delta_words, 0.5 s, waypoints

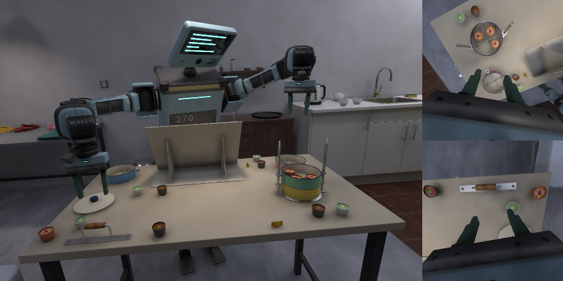R -389 337 621, 3 99 -12, -97 0 -24, 62. L 340 159 878, -7 99 -12, -84 1 55, 49. Base. Camera 1287, -1 29 96, 100 5 0

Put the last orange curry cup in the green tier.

R left 141 down 47 near 48 cw 25 L right 0
